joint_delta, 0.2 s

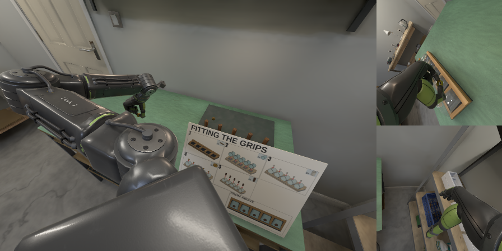R joints 124 40 -81 88 -93 97 -132, 505 -189 505, 0 0 -100, 100 0 0, 96, tips 15 -12 123, 21 106 124, 4 106 125, -13 107 122, -28 104 102. L joints 79 132 -99 115 58 -90 103, 33 645 147, -15 -13 -98, 50 -86 4, 6, tips 18 -32 106, 18 -61 108, 7 -45 63, -10 -42 56, -22 -42 51. Torso joints 445. Base. Head 66 46. Camera 53 76 615, 28 63 -72, 91 -41 0

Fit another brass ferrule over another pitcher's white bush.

R499500500501500500501500 L500547485484521476544494t500497498i501505497m500500500r500500500l501500500 B500500500 E499500
